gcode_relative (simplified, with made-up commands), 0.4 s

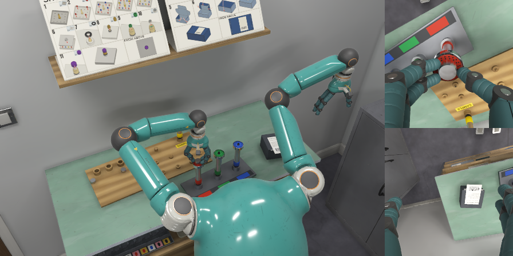R 341 -490 405, 0 0 -100, 0 100 0, 126, tips 0 -75 146, 12 74 147, -12 74 147. L 399 69 195, 2 -1 -100, 30 95 0, 22, tips 0 20 145, 12 -19 146, -12 -19 147. Base. Camera -671 374 1376, 72 -19 -67, -26 -96 -1

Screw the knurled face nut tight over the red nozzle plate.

T2 G91 G1 X1.4 Y-0.7 Z-0.5 A1.0 B-0.2 C-38.9 S3.6
T2 M100 (thumb) 0.0 -7.5 -2.5
T2 M100 (index) 0.0 5.7 -1.0
T2 M100 (middle) 0.0 4.6 -1.2
